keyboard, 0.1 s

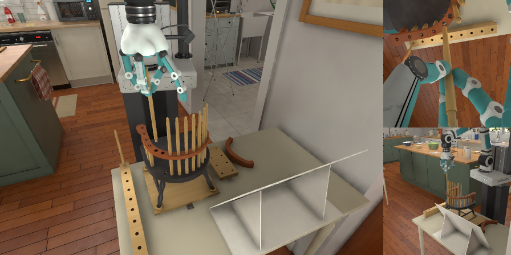R -104 217 474, -2 100 0, -68 -1 -73, 3, tips 0 -8 145, 90 -29 145, 6 9 146, -6 8 146, -89 -29 145. Base. Camera 662, 0 58 82, 100 0 0

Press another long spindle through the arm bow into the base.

> d3 f5 q1 z11 thumb 0 -3 2 index -1 0 1 middle 1 1 1 ring -2 1 2
